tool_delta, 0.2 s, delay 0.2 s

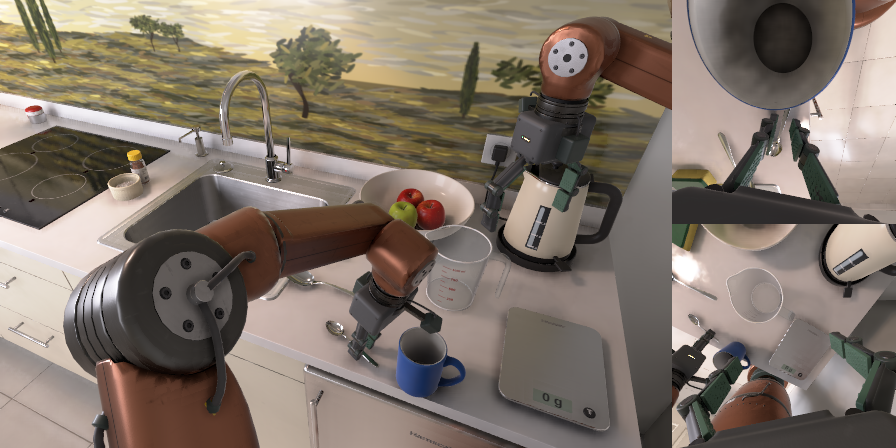R 314 406 565, 0 100 0, 93 0 37, 138. L 44 635 484, -18 97 18, -72 0 -70, 23. Camera 665, -1 59 81, 100 1 0

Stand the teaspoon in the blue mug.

R500500500 L503500511500500500500
